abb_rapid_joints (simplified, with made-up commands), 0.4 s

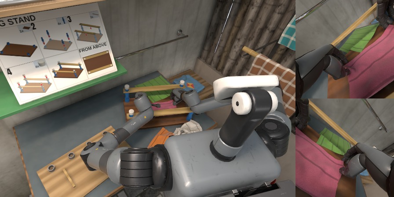R joints 74 58 -108 103 10 -46 110, 631 -131 847, 21 1 -98, 98 5 21, 19, tips 17 29 123, 25 65 124, 6 65 125, -14 62 121. L joints 33 36 -54 97 6 -57 61, 636 74 844, 20 -3 -98, -97 14 -20, 19, tips 17 -29 124, 25 -66 125, 6 -62 125, -14 -64 121. Torso joints 659. Base. Camera -156 283 1730, 67 -20 -71, -23 -97 7
T_ROB_R: MoveAbsJ [73.8,57.7,-107.8,103.3,9.9,-46.1,110.4], v10, fine, tool0;
T_ROB_R: g_MoveTo 19.5;
T_ROB_R: Set_thumb [16.7,28.7,123.5];
T_ROB_R: Set_index [25.1,64.8,124.4];
T_ROB_R: Set_middle [5.6,64.6,124.5];
T_ROB_R: Set_ring [-13.9,61.8,120.9];
T_ROB_L: MoveAbsJ [32.9,35.7,-54.2,97.1,6.3,-57.2,61.0], v10, fine, tool0;
T_ROB_L: g_MoveTo 18.9;
T_ROB_L: Set_thumb [17.2,-28.7,123.7];
T_ROB_L: Set_index [25.2,-66.0,125.0];
T_ROB_L: Set_middle [5.6,-62.3,124.5];
T_ROB_L: Set_ring [-14.1,-63.6,120.7];
Set_torso [658.9];
Set_base [0.0,0.0,0.0];

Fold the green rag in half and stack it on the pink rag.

T_ROB_R: g_MoveTo 18.9;
T_ROB_R: Set_thumb [16.6,28.8,123.8];
T_ROB_R: Set_index [24.8,64.8,124.7];
T_ROB_R: Set_middle [5.6,65.3,124.7];
T_ROB_R: Set_ring [-14.0,64.6,120.8];
T_ROB_L: g_MoveTo 18.7;
T_ROB_L: Set_thumb [17.1,-28.6,123.5];
T_ROB_L: Set_index [24.7,-64.5,124.5];
T_ROB_L: Set_middle [5.6,-63.8,124.4];
T_ROB_L: Set_ring [-13.7,-63.5,121.0];
